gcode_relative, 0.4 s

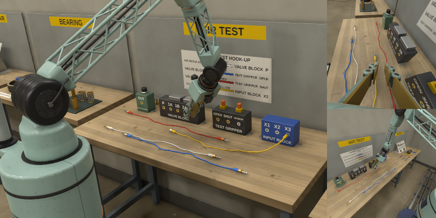R 839 30 128, 18 58 -79, 94 -34 -3, 25. Base. Camera -595 -1039 909, 70 60 -38, 62 -78 -10

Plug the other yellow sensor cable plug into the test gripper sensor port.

G91 G1 X-11.1 Y76.4 Z-22.2 A0.1 B0.2 C9.2 S24.7
